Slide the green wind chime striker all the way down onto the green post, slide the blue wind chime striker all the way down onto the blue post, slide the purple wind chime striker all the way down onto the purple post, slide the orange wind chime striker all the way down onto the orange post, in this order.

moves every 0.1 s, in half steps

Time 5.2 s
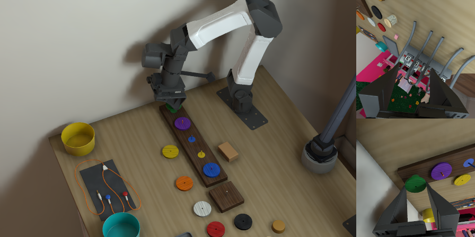C549 R494850568476597491534500406048 L584828408430571500538539416075

R499508496
R500510497
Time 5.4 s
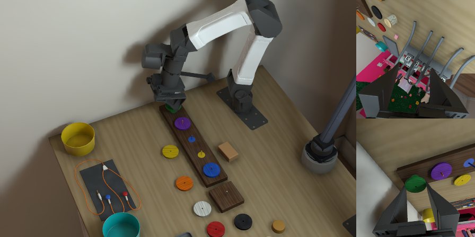C549 R494851567475597491535500406048 L584828408430571500538539416075

R500510500499500499500
R500510503500502497500
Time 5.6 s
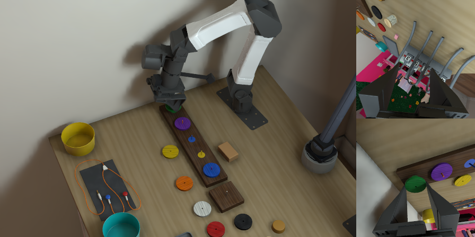C549 R494851568476597491534500406048 L584828408430571500538539416075

R500508497499500499500
R502510493499498499500
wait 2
R500498497500500500500
R499490499
